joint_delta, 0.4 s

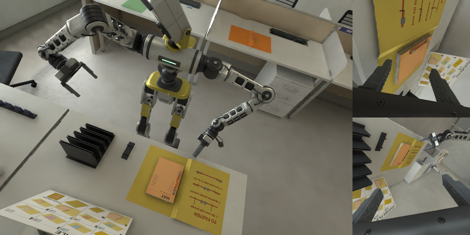R joints 136 10 129 103 64 106 60, 369 -317 334, 16 88 -45, -69 43 58, 110. L joints 68 86 -123 124 -50 -28 38, 383 293 85, 80 -31 -51, 52 -6 85, 70. Torso joints 461. Base. Camera 910 161 1064, -59 -3 -80, -29 94 17

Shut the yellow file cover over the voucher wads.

R501500499501499500498500 L445445477472495394459500 B500500500
